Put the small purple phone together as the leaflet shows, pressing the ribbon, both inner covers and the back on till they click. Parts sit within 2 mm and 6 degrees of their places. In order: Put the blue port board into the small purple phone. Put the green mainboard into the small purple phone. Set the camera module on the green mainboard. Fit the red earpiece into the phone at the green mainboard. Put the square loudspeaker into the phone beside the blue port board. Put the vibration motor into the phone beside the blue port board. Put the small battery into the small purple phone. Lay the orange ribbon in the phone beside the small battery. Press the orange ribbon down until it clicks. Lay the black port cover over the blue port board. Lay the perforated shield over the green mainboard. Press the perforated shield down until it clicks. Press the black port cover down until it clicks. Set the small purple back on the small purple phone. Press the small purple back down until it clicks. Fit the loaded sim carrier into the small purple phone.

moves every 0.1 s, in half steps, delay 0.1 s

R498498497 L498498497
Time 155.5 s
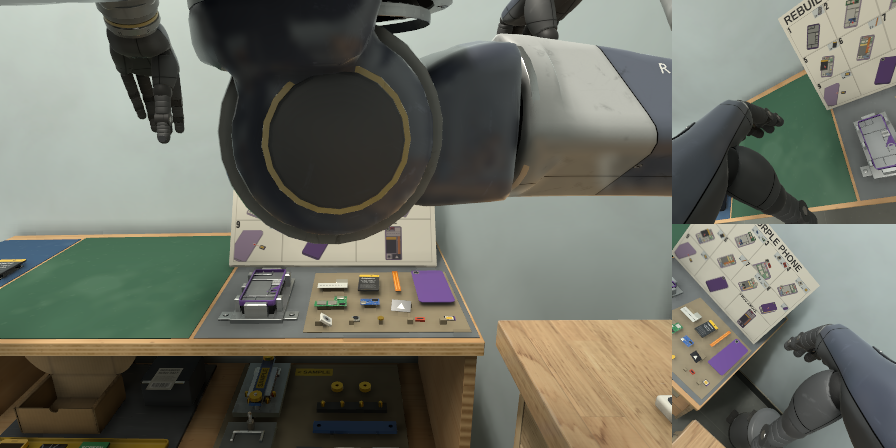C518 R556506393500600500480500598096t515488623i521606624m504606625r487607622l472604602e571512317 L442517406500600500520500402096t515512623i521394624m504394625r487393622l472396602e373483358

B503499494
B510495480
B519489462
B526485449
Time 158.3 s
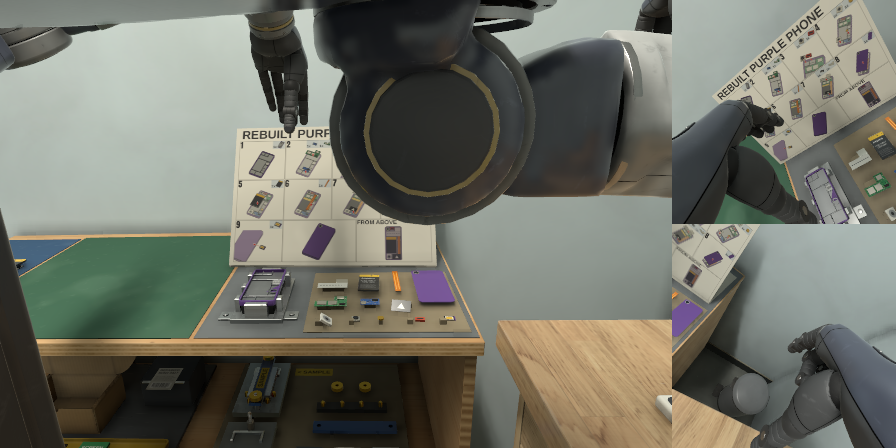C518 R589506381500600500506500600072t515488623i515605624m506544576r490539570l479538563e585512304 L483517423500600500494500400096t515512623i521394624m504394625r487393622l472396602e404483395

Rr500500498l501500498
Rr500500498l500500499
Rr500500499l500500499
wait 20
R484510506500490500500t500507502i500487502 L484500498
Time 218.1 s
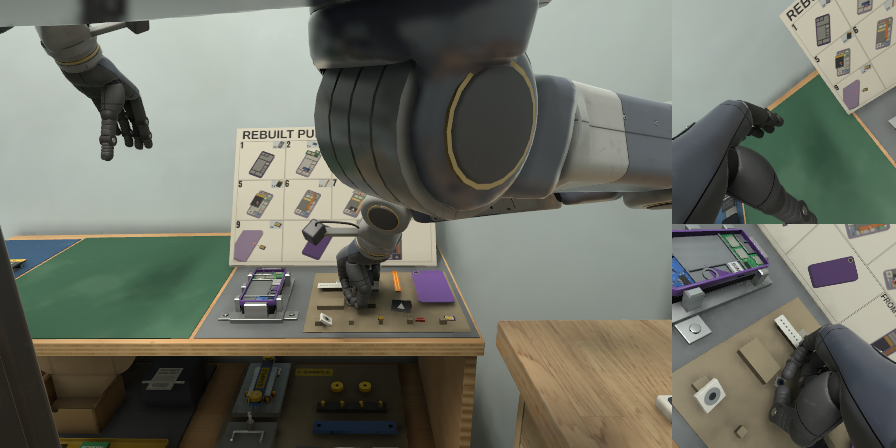C518 R504593419500600500469500595001t518535606i518558608m507544569r490540561l479540556e576522353 L417525426500600500494500400096t515512623i521394624m504394625r487393622l472396602e347500370

hold
Rm500500497r500501497l500500498
R499494498
R499488498
R501484497t500506498m500501498r499501499l500501499
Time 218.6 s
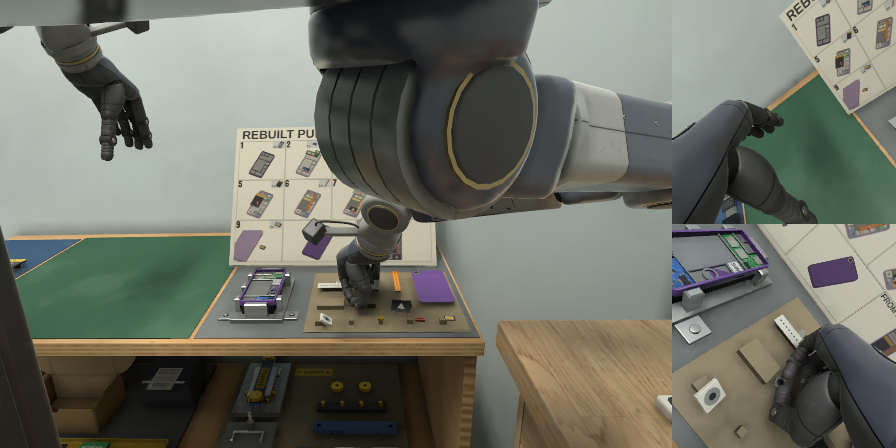C518 R504593419500600500469500595001t518535606i518558608m507544565r491541558l479540553e576522353 L417525426500600500494500400096t515512623i521394624m504394625r487393622l472396602e347500370

R501482497
R501480497
R499480498t501507497r500501499l500501499e498478508
R499484498e497480509
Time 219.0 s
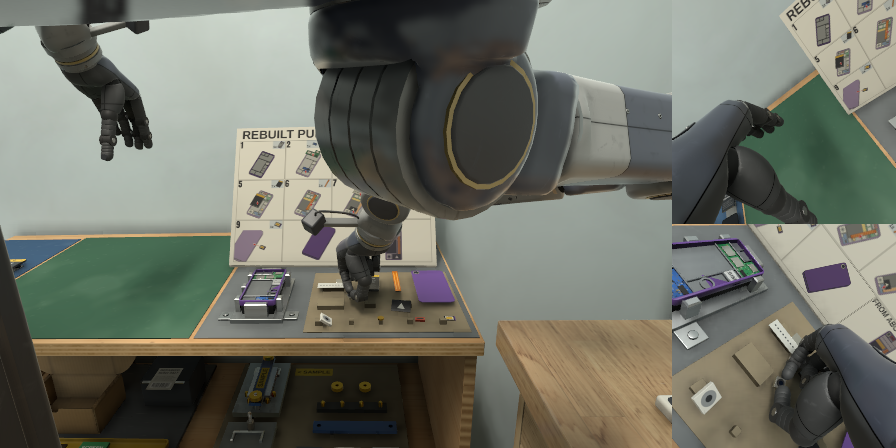C518 R504589419500600500469500595001t518535606i518558608m507545563r490542557l478541552e577519353 L417525426500600500494500400096t515512623i521394624m504394625r487393622l472396602e347500370

Re498494504
R499496498
R501498497
hold
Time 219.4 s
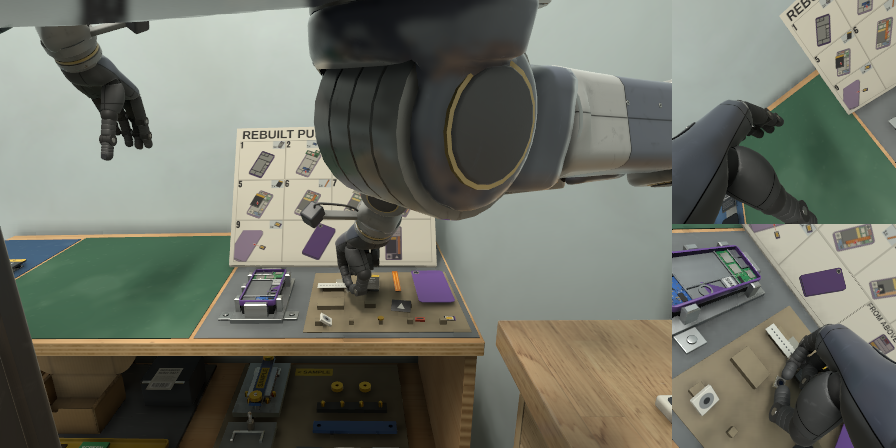C518 R504587419500600500469500595001t518535606i518558608m507545563r490542556l478541551e577517353 L417525426500600500494500400096t515512623i521394624m504394625r487393622l472396602e347499370

hold
R489488502499506498500
R478476510499514498500
R459470518500516500500
R443472526500518500500
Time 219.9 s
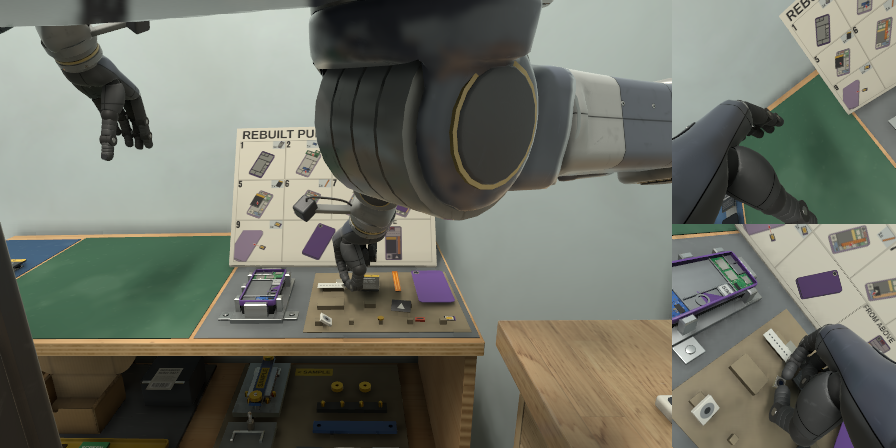C518 R501585420500600499474501597001t518535606i518558608m507545563r490542556l478541551e575517356 L417525426500600500494500400096t515512623i521394624m504394625r487393622l472396602e347500370

R430482532500520500500e437510578
R422494535500520500500e426510580
R418498535502518499500e418510576
R418498535502518499500e411512569
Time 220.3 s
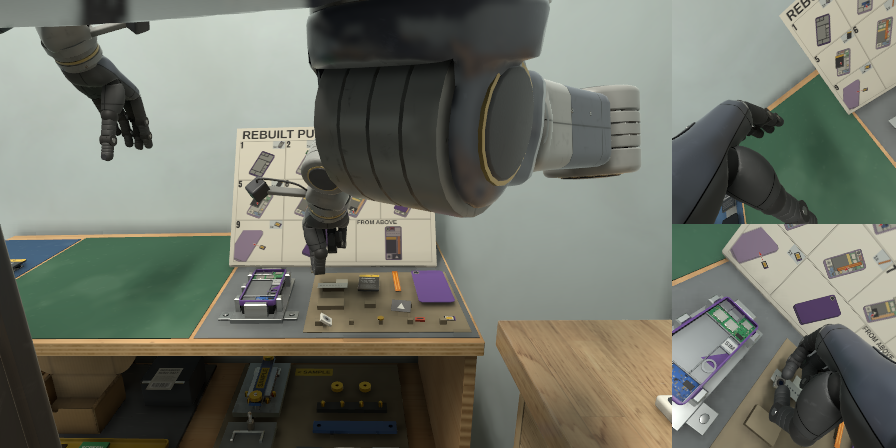C518 R487581427500600499489501599001t518535606i518558608m507545563r490542556l478541551e563519372 L417525426500600500494500400096t515512623i521394624m504394625r487393622l472396602e347500370

R421502536500518500500e412508559
R426506533500520500500
R442512524500520500500
R459518518502518499500
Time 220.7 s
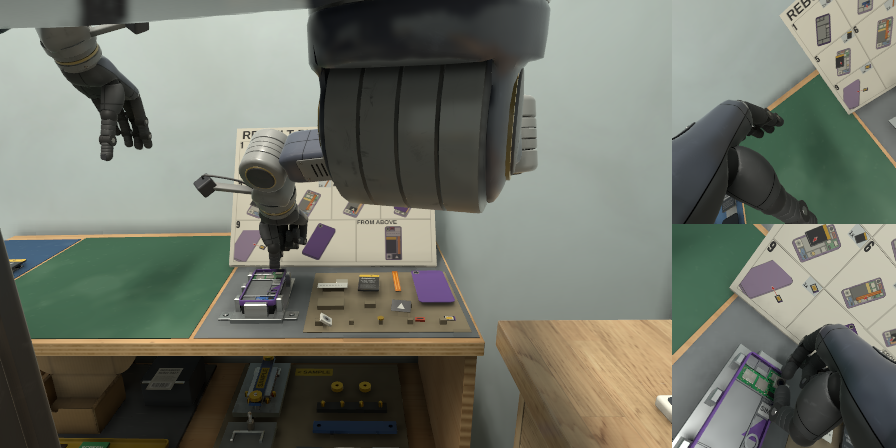C518 R469582436500600498503502600001t518535606i518558608m507545563r490542556l478541551e543521385 L417525426500600500494500400096t515512623i521394624m504394625r487393622l472396602e347500370

R478514510503512501500
R492506503
R500504500
R501504497500500500500
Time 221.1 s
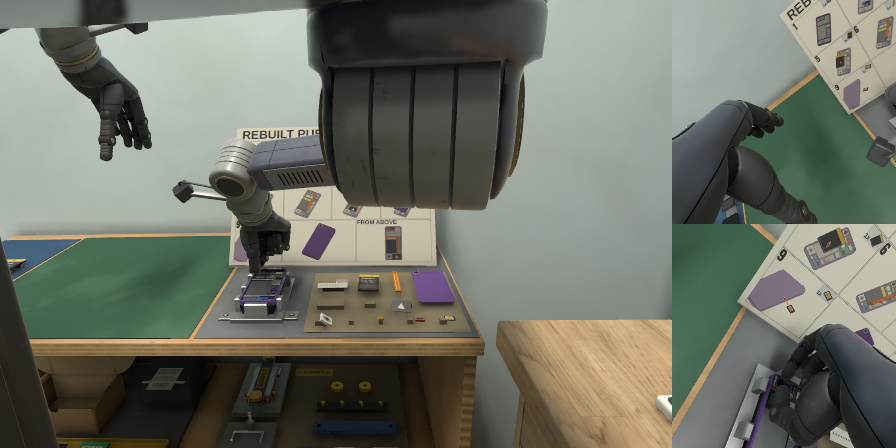C518 R463585439500600499513501599001t518535606i518558608m507545563r490542556l478541551e534524388 L417525426500600500494500400096t515512623i521394624m504394625r487393622l472396602e347500370

R502504496
R502504499
hold
R500500500
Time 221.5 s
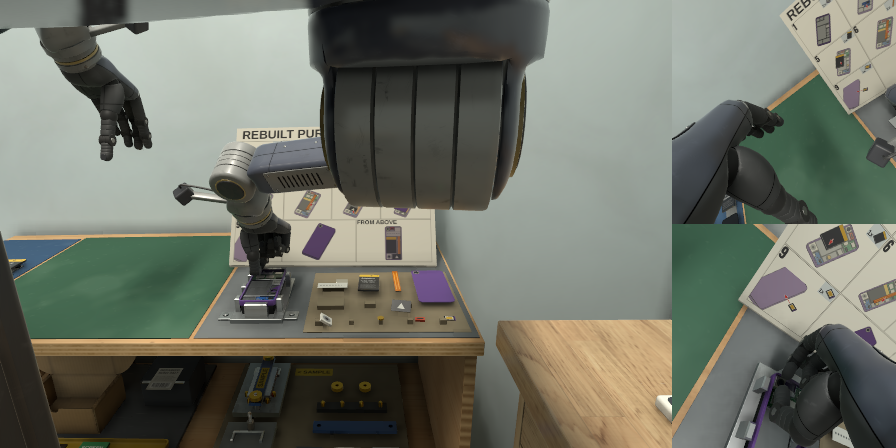C518 R463586439500600499513501599001t518535606i518558608m507545563r490542556l478541551e534524388 L417525426500600500494500400096t515512623i521394624m504394625r487393622l472396602e347500370

R498500501
R498500501503500501500
R499500498516500499500e500500500
R501502494528500498500
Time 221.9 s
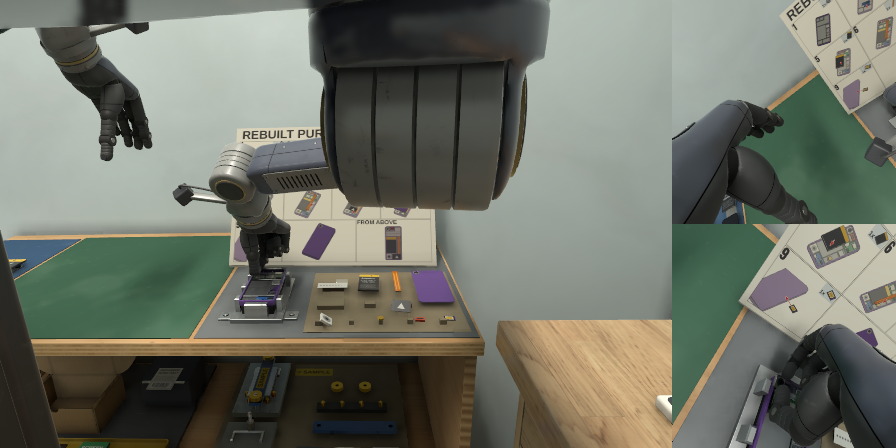C518 R462586439500600500513500599001t518535606i518558608m507545563r490542556l478541551e534524388 L417525426500600500494500400096t515512623i521394624m504394625r487393622l472396602e347500370

R501500494519500499500
R501500497507500500500
hold
hold
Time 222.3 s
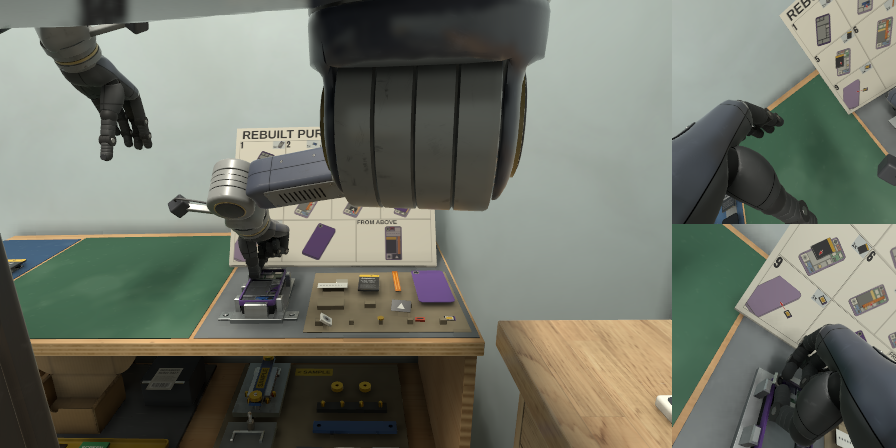C518 R462586439501599513513487598001t518536606i518558608m507545563r490542556l478541551e534525388 L417525426500600500494500400096t515512623i521394624m504394625r487393622l472396602e347500370

Rt500505497i501496498r500501500
Rt500502499i500498499r500501500
Rt500499500i500501500r500499500
Rt500498500i500502500r500499500
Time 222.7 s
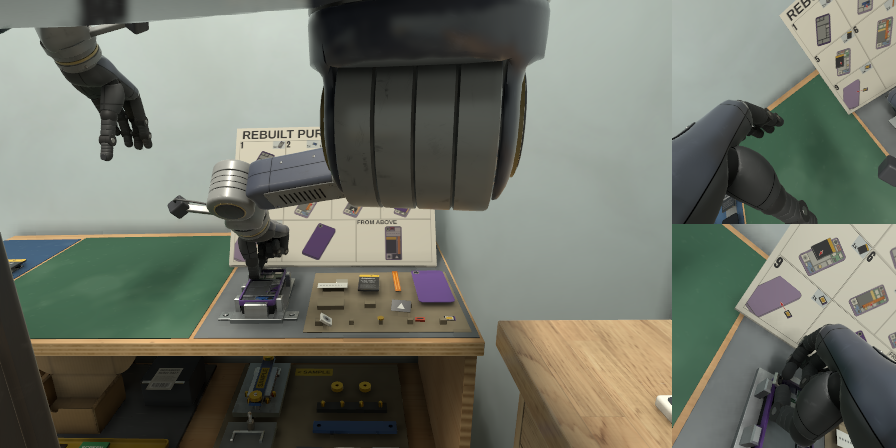C518 R462586439501599513513487598001t517536606i518558608m507545563r490543556l478542551e534525388 L417525426500600500494500400096t515512623i521394624m504394625r487393622l472396602e347500370

hold
Ri500502500m500500502r500500501l500499501
Rm500499503r500499502
Rm500499506r500497503l501498503
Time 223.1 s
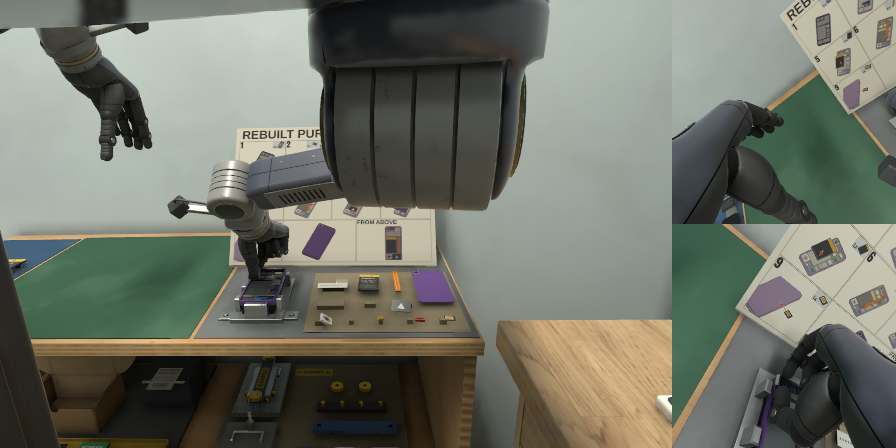C518 R462586439501599513513487598003t517534606i518560608m507545563r490542556l478541551e534525388 L417525426500600500494500400096t515512623i521394624m504394625r487393622l472396602e347500370

Rm500499507r500499505l501499505
Rm500500506l501499503
Rm500500505r500500503l500500502
R501494497r500500502l500500502
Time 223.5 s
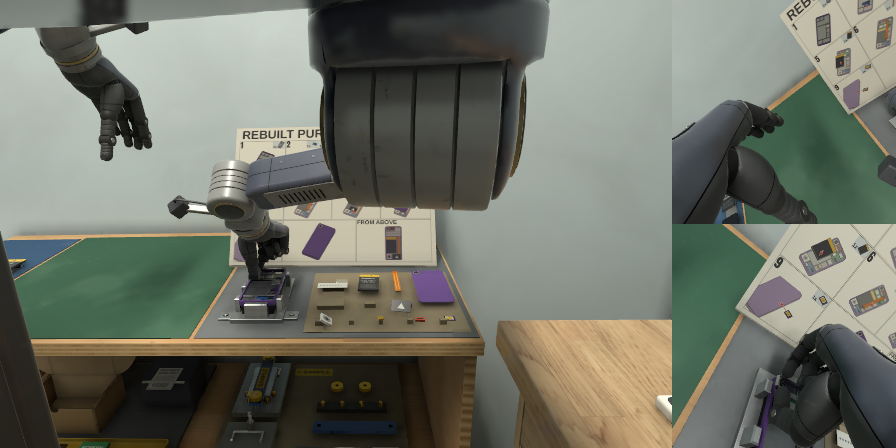C518 R462586439501599513513487598003t517534606i518561608m507543571r490540561l479539556e534525388 L417525426500600500494500400096t515512623i521394624m504394625r487393622l472396602e347500370

R501490497r500500502
R505482497498502501500r500500502
R510478493496502501500r500500502l500500502e510482501
R531476485493502500500r500500502
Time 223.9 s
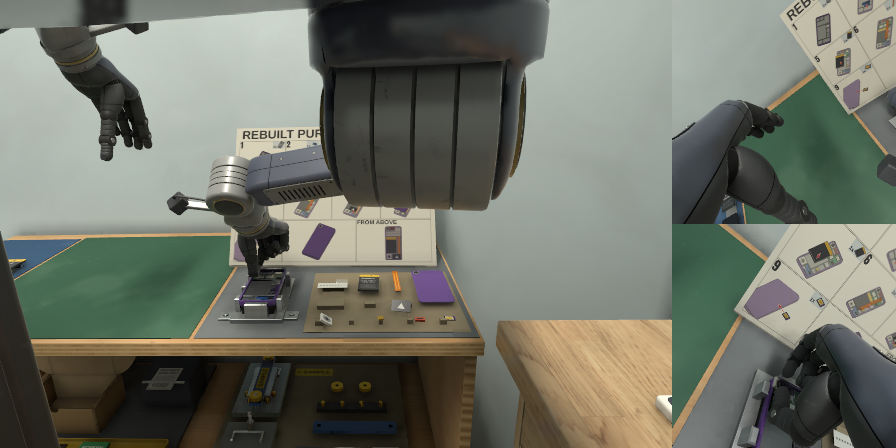C518 R462584439501599513513487598003t517534606i518561608m507543574r490540564l478539558e534524388 L417525426500600500494500400096t515512623i521394624m504394625r487393622l472396602e347500370

R553478475493504500500
R572484464491506501500
R585488458491506501500e578488462
R577492461491504501500e567486463
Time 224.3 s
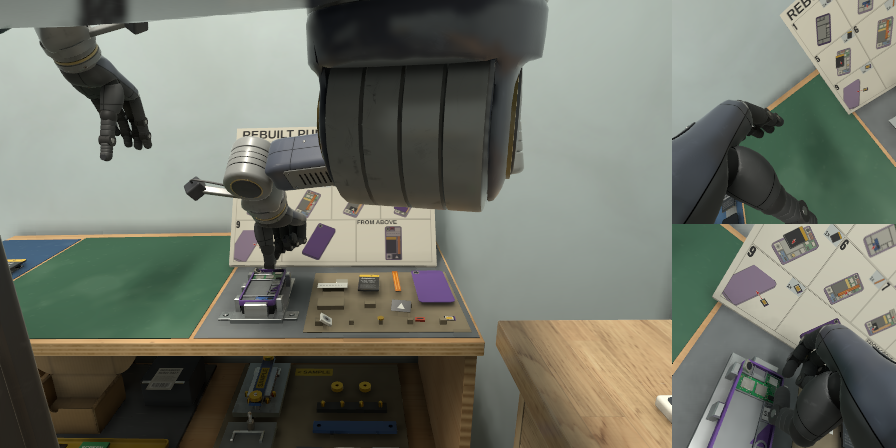C518 R473580434501600507516493598003t517534606i518561608m507543574r490540566l478539559e544522385 L417525426500600500494500400096t515512623i521394624m504394625r487393622l472396602e347500370

R559494470491504501500e553490467
R537498480493502500500
R519498490494502499500
R508498494
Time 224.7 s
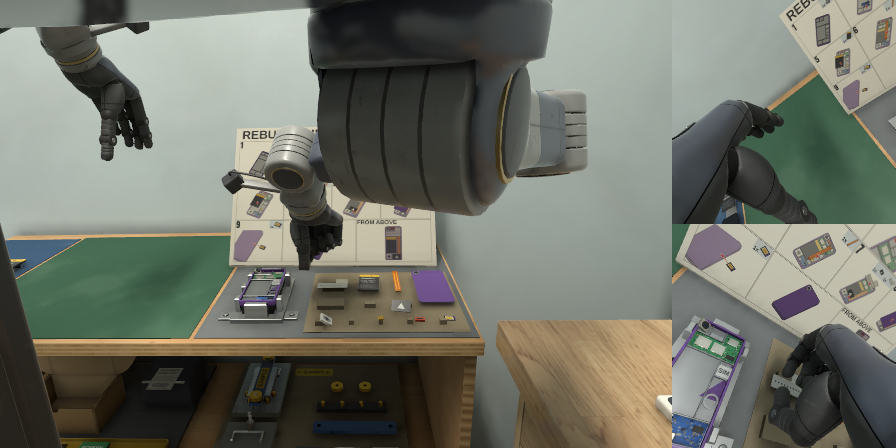C518 R486579427500600501519499598003t517534606i518561608m507543574r490540566l478539559e556519377 L417525426500600500494500400096t515512623i521394624m504394625r487393622l472396602e347500370

hold
hold
hold
Rt512505502i499506505m499500505r500500502
Rt534520500i497538511m498511532r499500516l501499506
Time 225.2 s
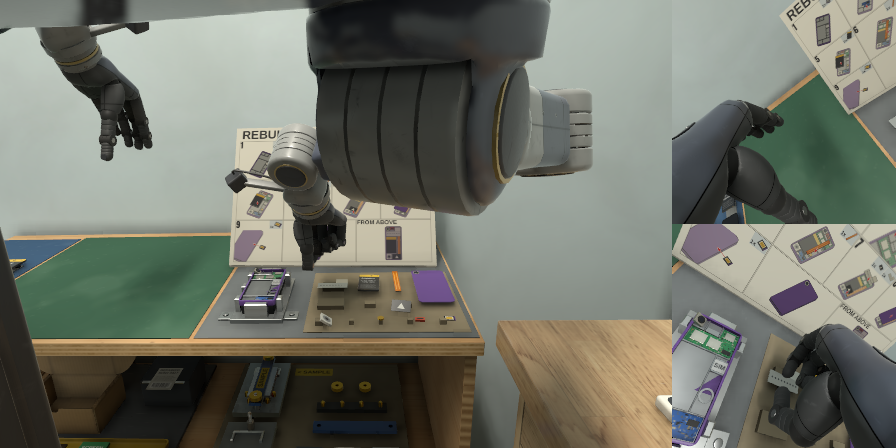C518 R487579427500600499519500598003t518534606i518561608m507543574r490540566l478539559e557519377 L417525426500600500494500400096t515512623i521394624m504394625r487393622l472396602e347500370

Rt544537489i503565501m496554551r496526548l497508530
Rt534550476i508568485m498598529r493577546l487545544
Rt508551468i508543479m500596493r493597516l480578521
Rt491537474i507518486r496573487l482569498
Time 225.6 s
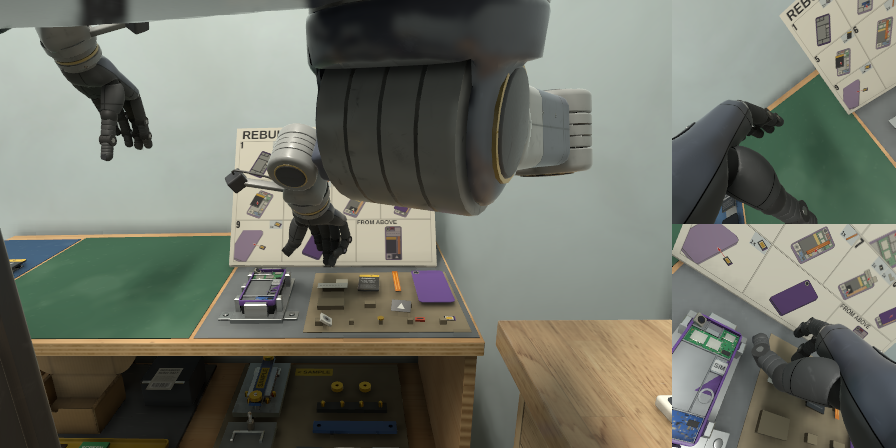C518 R487579427500600499519500598033t568577593i522632607m503618625r485589621l469563602e557519377 L417525426500600500494500400096t515512623i521394624m504394625r487393622l472396602e347500370

Rt494516485i503504496m501511492l493532488
Rt495502500i499494507m500492506r500510492l497508493
Rt497485511i492463525m499455521r501483511l500495503
Rt489472515i490432528m500413501r504429513l506466512
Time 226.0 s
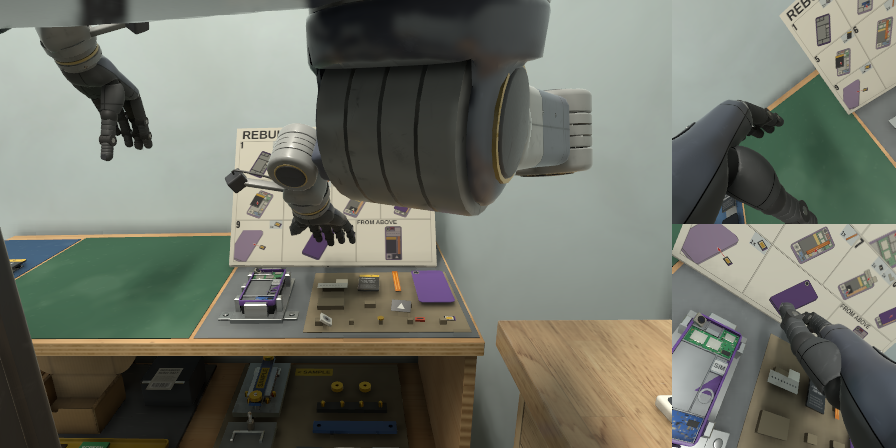C518 R487579427500600500519500598023t559601575i525637604m504642612r482641602l458615592e557519377 L417525426500600500494500400096t515512623i521394624m504394625r487393622l472396602e347500370

Rt478460509i495419515m502410463r507404479l517431495
Rt469458496i499446502m503445453r506427452l518434466
Rt477471494r504472454l506461460
Rt487484496i500495499m500497491r501496479l504490476
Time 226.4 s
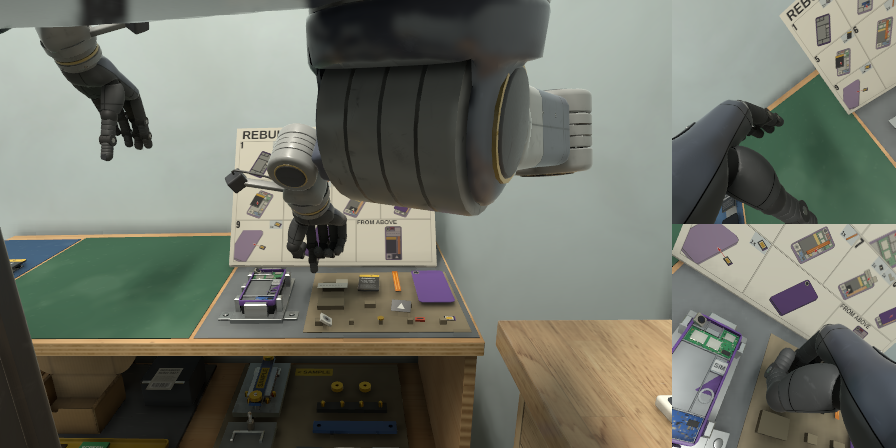C518 R487579427500600499519500598000t531556585i517554626m506545583r490541579l473540577e557519377 L417525426500600500494500400096t515512623i521394624m504394625r487393622l472396602e347500370

Rt495494499i500497499m500499494r500500492l503500494
R499500498t496496498i500496499r500500497l502500495
R486500504i500496499l501501496
R470500513
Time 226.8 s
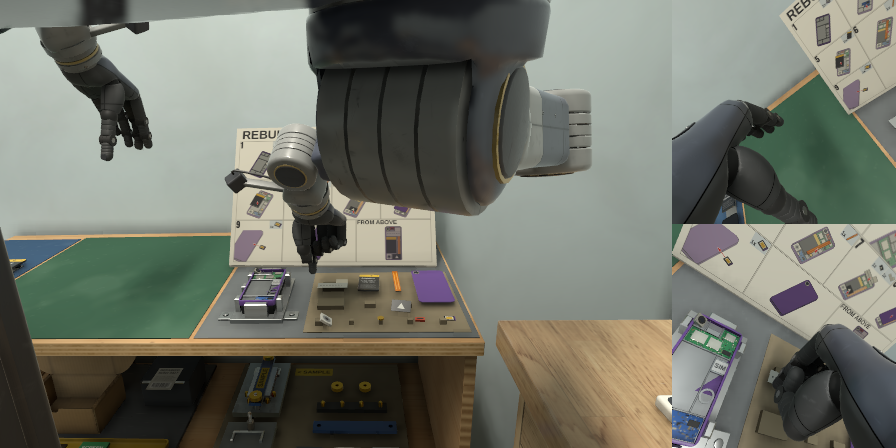C518 R487579427500600499520500598000t522545581i517550625m506543575r490540566l478538562e557519377 L417525426500600500494500400096t515512623i521394624m504394625r487393622l472396602e347500370

R451498520
R437498528i500499500e439500538
R427500531e432500538
R426500533e427502534
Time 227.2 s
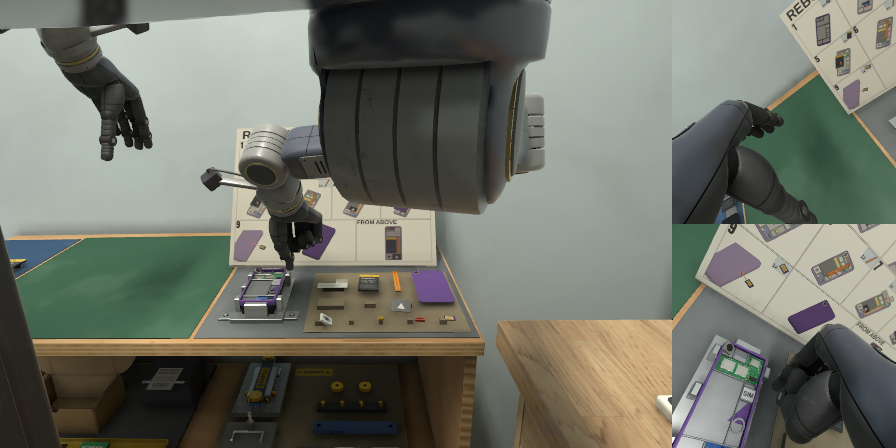C518 R475579433500600499519501598000t521544580i517548625m506543575r490540566l477539560e547520383 L417525426500600500494500400096t515512623i521394624m504394625r487393622l472396602e347500370

R438504526e437504525
R456506520e455504515
R475506509
R489504502
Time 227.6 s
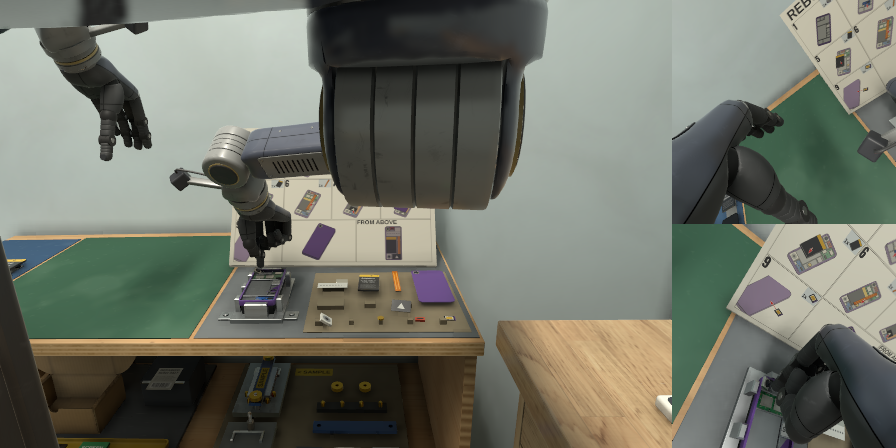C518 R462580439501600499519501598000t521544580i517548624m506543575r490540566l477539560e533520389 L417525426500600500494500400096t515512623i521394624m504394625r487393622l472396602e347500370

R498504501
R502506499
R503506498
R501506497
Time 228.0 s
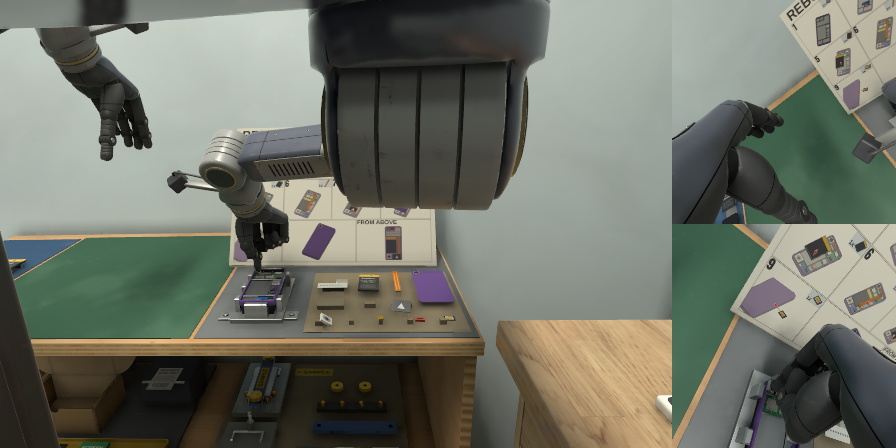C518 R462581439500600500520500598000t521544580i517547624m506543575r490540566l477539560e531521390 L417525426500600500494500400096t515512623i521394624m504394625r487393622l472396602e347500370

hold
R499506496
R502506496
hold
hold
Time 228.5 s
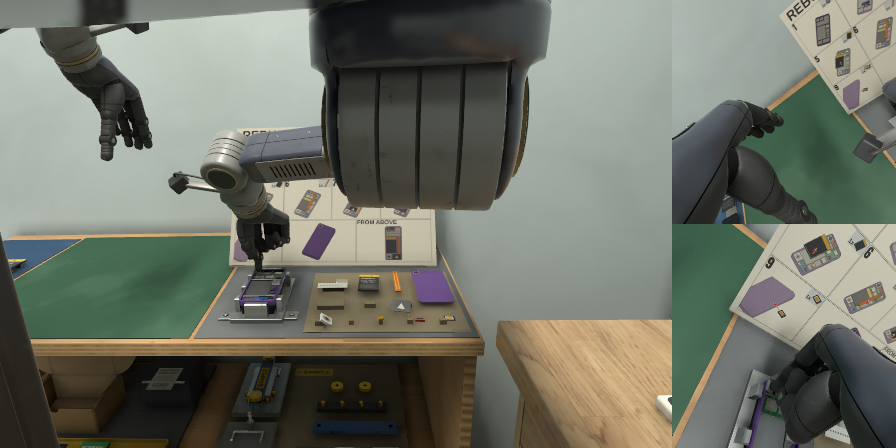C518 R462581439500600500520500598000t521544580i517547624m506543575r490540566l477539560e532522389 L417525426500600500494500400096t515512623i521394624m504394625r487393622l472396602e347500370

R501504494
hold
R502506496
Ri500501500
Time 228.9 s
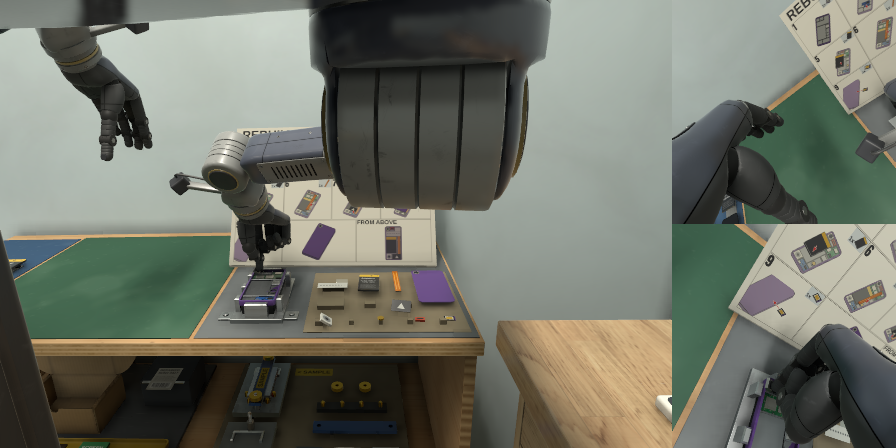C518 R462582439500600500520500598000t521544580i517547624m506543575r490540566l477539560e532522389 L417525426500600500494500400096t515512623i521394624m504394625r487393622l472396602e347500370

hold
Ri500499500
R499498498i500501500
R499494498i500499500
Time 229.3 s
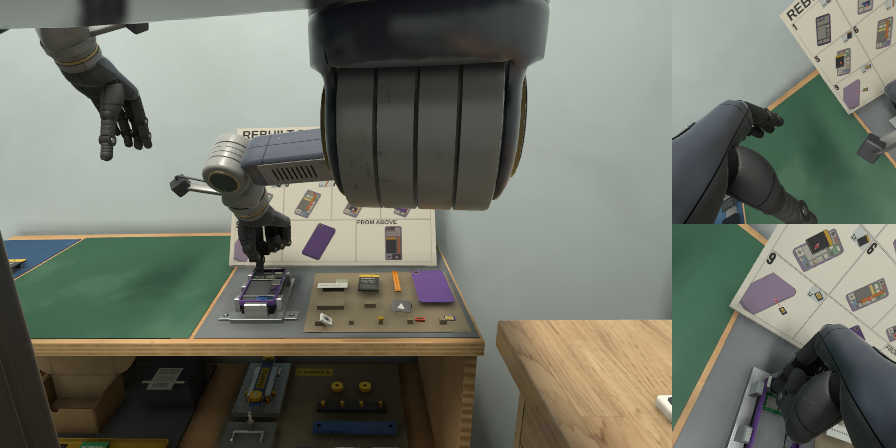C518 R462582439500600500519500598000t521544580i517548624m506543575r490540566l477539560e532522389 L417525426500600500494500400096t515512623i521394624m504394625r487393622l472396602e347500370

R501488497i500499500
R505482497i500499500
R511478495i500501500
R531480485i500501500
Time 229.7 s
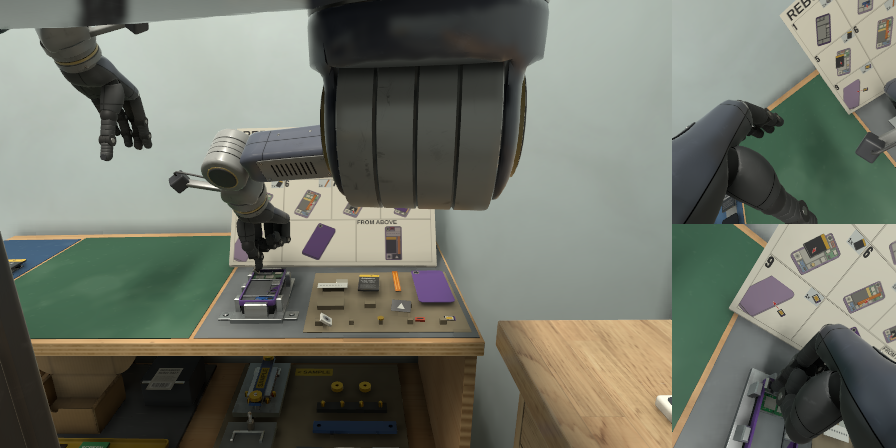C518 R462580439500600500519500598000t521544580i517547624m506543575r490540566l477539560e533521389 L417525426500600500494500400096t515512623i521394624m504394625r487393622l472396602e347500370

R552486473e551490483
R574494463e574490470
R583502459i500502501e582498460
R576506462e569504459
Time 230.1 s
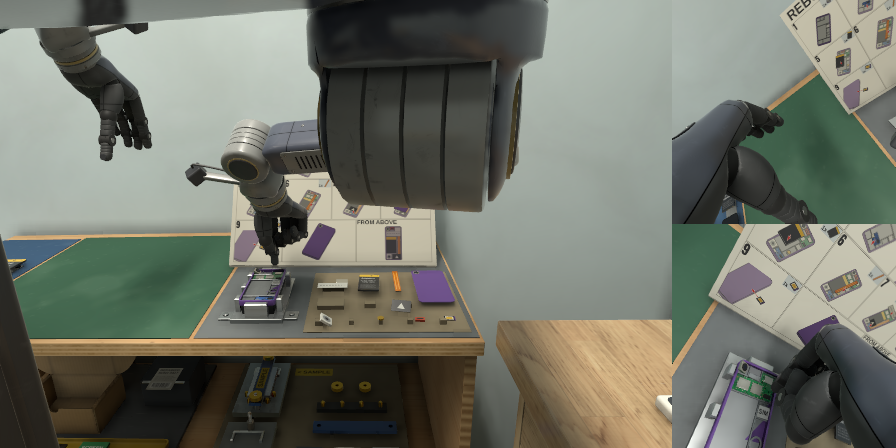C518 R473577434500600500519500598000t521544580i518546624m506543575r490540566l477539560e544519385 L417525426500600500494500400096t515512623i521394624m504394625r487393622l472396602e347500370

R558504469500500500500e553502465
R537504480e532502476
R519502490e516502487
R508500494e507498496
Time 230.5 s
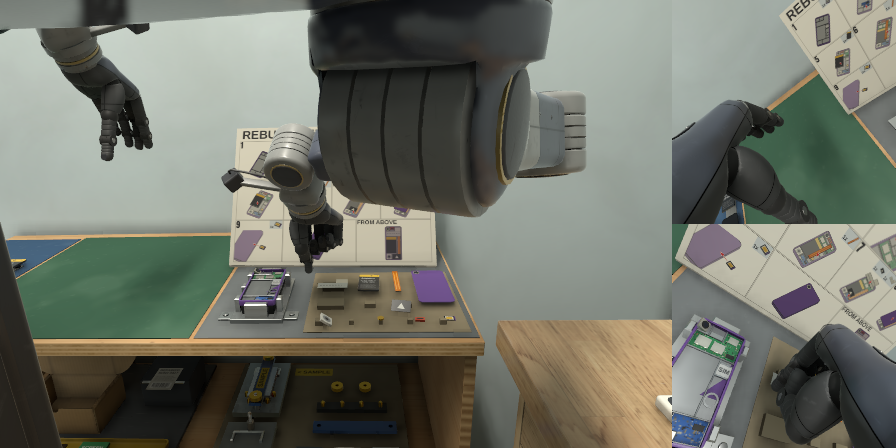C518 R486579427500600500519500598000t521544580i518548625m506543575r490540566l477539560e556520377 L417525426500600500494500400096t515512623i521394624m504394625r487393622l472396602e347500370

hold
hold
hold
R484496506500496500500
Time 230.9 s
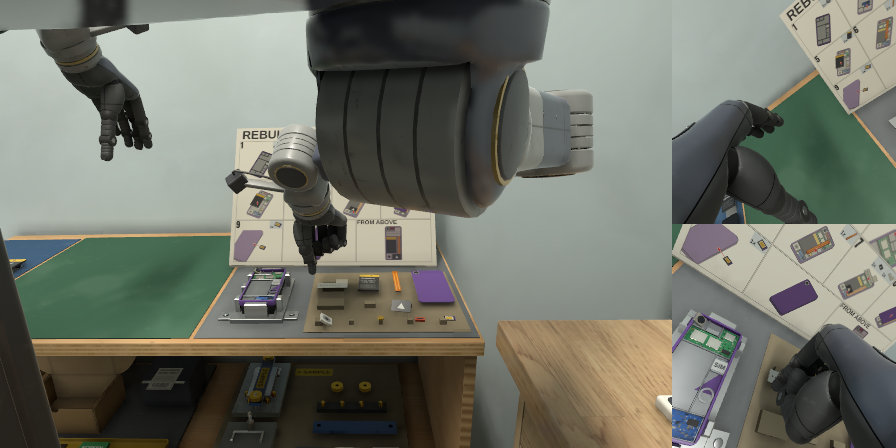C518 R487579427500600500519500598000t521544580i518548625m506543575r490540566l477539560e557519377 L417525426500600500494500400096t515512623i521394624m504394625r487393622l472396602e347500370

R464496514500492500500
R442498522500492500500
R427498527500492500500e437500539
R416498532500490500500e428496540
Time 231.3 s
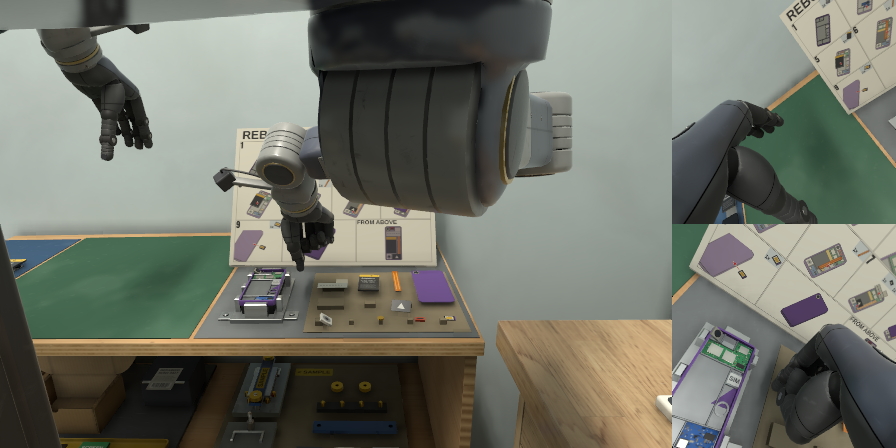C518 R480578430500600500515500599000t521544580i518548625m506543575r490540566l477539560e551520381 L417525426500600500494500400096t515512623i521394624m504394625r487393622l472396602e347500370

R413500536503490501500e423500536
R428504529503490501500e436504526
R448506520501490502500e455504515
R473504510
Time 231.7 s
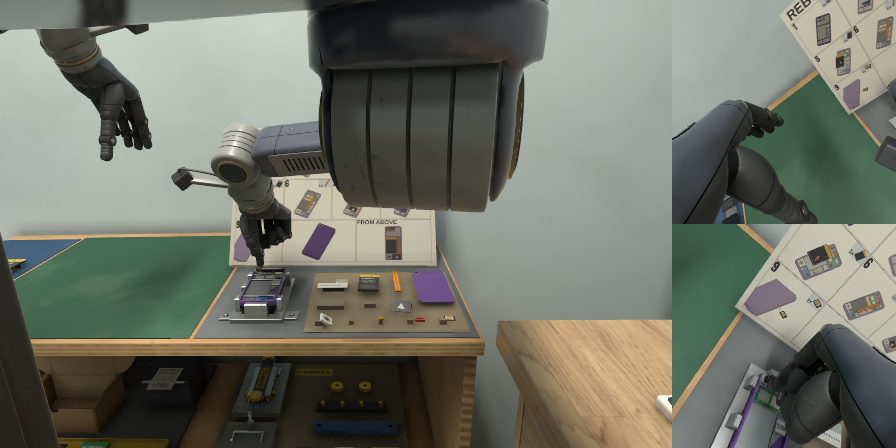C518 R462579438501600500507500600000t521544580i518548625m506543575r490540566l477539560e536520389 L417525426500600500494500400096t515512623i521394624m504394625r487393622l472396602e347500370

R489502502
R499506498
R502510499
R503508498500498500500
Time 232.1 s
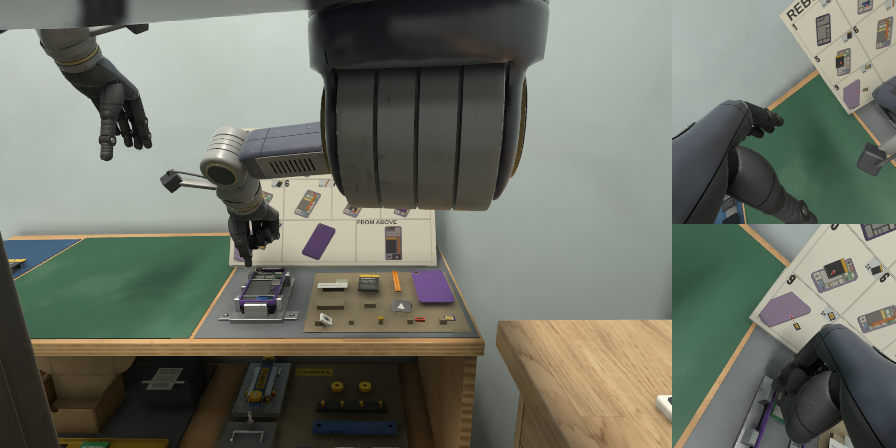C518 R458580439500600500505500600000t521544580i518548625m506543575r490540566l477539560e532520390 L417525426500600500494500400096t515512623i521394624m504394625r487393622l472396602e347500370

R505504497
R506502498
R506500498
R506498498
